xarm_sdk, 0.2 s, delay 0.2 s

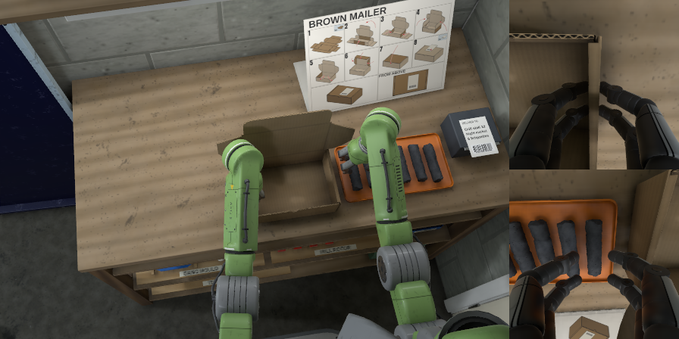R 596 -203 902, 8 1 -100, -1 100 0, 36, tips 18 -26 147, 18 26 147, -18 26 147, -18 -26 147. L 564 110 859, 0 0 -100, 1 100 0, 7, tips 18 11 146, 18 -12 146, -18 -12 147, -18 12 147. Base. Camera 104 146 2204, 37 -5 -93, -15 -99 -1
right.set_servo_cartesian([595.7, -203.5, 901.8, 179.7, 4.7, -179.6])
right.set_gripper_position(246)
right.move_thumb(18.2, -26.3, 146.8)
right.move_index(18.4, 26.1, 146.8)
right.move_middle(-18.4, 26.2, 146.7)
right.move_ring(-18.4, -25.5, 146.8)
left.set_servo_cartesian([564.3, 110.3, 858.8, 179.9, 0.1, 179.5])
left.set_gripper_position(47)
left.move_thumb(18.3, 11.0, 146.3)
left.move_index(18.4, -12.0, 146.3)
left.move_middle(-18.4, -11.5, 147.1)
left.move_ring(-18.4, 11.7, 146.8)
base.move(0.0, 0.0, 0.0)

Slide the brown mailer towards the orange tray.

right.set_servo_cartesian([595.7, -203.6, 887.4, 179.7, 4.9, -179.6])
right.set_gripper_position(248)
right.move_thumb(18.2, -25.7, 147.1)
right.move_index(18.4, 26.4, 146.8)
right.move_middle(-18.4, 26.5, 146.7)
right.move_ring(-18.4, -25.9, 146.9)
left.set_servo_cartesian([564.4, 110.2, 859.9, 180.0, 0.2, 179.6])
left.set_gripper_position(174)
left.move_thumb(18.3, 23.2, 146.4)
left.move_index(18.4, -23.6, 146.4)
left.move_middle(-18.4, -25.1, 146.7)
left.move_ring(-18.4, 24.0, 146.4)
